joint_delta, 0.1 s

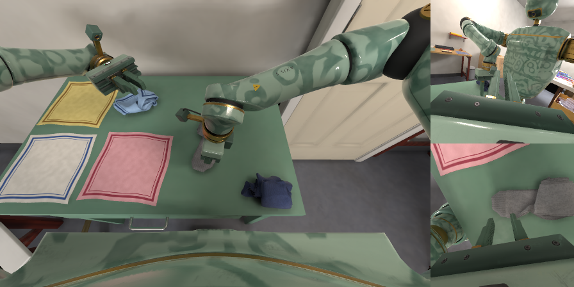R joints 103 13 -111 114 -118 72 0, 370 19 869, 1 17 -99, 99 -13 -1, 35. L joints 100 38 -123 64 -113 -139 116, 458 183 1040, -63 -77 12, -77 64 1, 12. Torso joints 285. Base. Head 0 60. Camera 154 0 1303, 50 0 -87, 0 -100 0

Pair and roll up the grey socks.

R461453496464453502593500 B500500500
